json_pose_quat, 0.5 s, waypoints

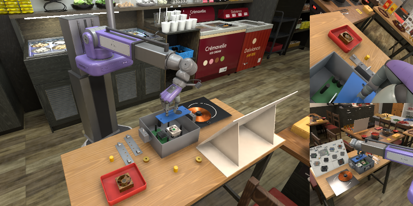R 705 -57 149, 0 1 -100, -19 -98 -1, 13, tips 16 20 122, 15 65 123, 7 33 70, -8 28 65, -17 31 57. Base. Camera 1161 -621 668, -59 60 -54, 71 70 0
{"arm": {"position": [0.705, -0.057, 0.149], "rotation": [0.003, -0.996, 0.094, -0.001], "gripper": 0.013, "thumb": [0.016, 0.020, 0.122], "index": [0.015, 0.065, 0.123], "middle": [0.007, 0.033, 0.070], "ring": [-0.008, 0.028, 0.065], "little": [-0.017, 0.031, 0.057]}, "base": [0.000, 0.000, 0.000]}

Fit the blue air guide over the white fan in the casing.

{"arm": {"position": [0.702, -0.072, 0.075], "rotation": [-0.001, -0.992, 0.125, 0.000], "gripper": 0.000, "thumb": [0.018, 0.039, 0.117], "index": [0.017, 0.049, 0.119], "ring": [-0.008, 0.028, 0.063], "little": [-0.016, 0.031, 0.058]}}
